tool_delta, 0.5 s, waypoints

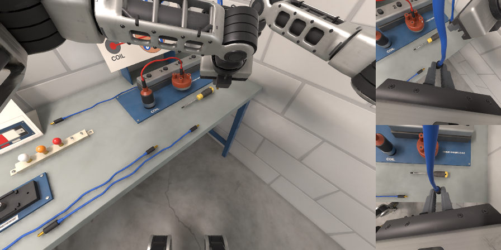R 137 282 531, -25 90 36, 58 -16 80, 13. L 93 257 384, 8 79 61, 99 -1 -12, 13. Base. Head 0 50. Camera 1295, 0 77 64, 100 0 0

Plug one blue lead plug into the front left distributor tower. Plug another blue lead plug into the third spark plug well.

R499499501500500499487 L500499499501499501487 B503500495 E500499
